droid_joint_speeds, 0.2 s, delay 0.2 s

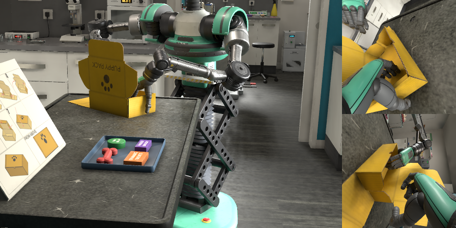R joints 75 71 -79 122 69 -22 -42, 521 -129 108, 73 8 -67, 4 98 17, 30, tips 16 16 107, 16 78 108, 7 44 74, -10 40 66, -21 39 59. L joints 53 30 -41 86 76 -82 -62, 531 91 20, 16 2 -99, 9 100 4, 70, tips 15 -4 124, 21 -88 125, 4 -89 125, -13 -90 121, -28 -92 108. Torso joints 260. Base. Camera 2000 1317 484, -78 -57 -25, -59 81 2

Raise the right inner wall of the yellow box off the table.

[-0.06, 0.09, 0.18, -0.17, 1.00, -0.34, -0.53, 0.69, 0.000, 0.000, 0.000, 0.000, 0.000, 0.000, 0.000, 0.000, 0.000, 0.000, 0.000, 0.000, 0.000, 0.000, 0.000, 0.00, 0.00, 0.00, 0.00, 0.00, 0.00, 0.00, 0.25, 0.000, 0.000, 0.000, 0.000, 0.000, 0.000, 0.000, 0.000, 0.000, 0.000, 0.000, 0.000, 0.000, 0.000, 0.000, 0.000, 0.000, 0.000, 0.00]
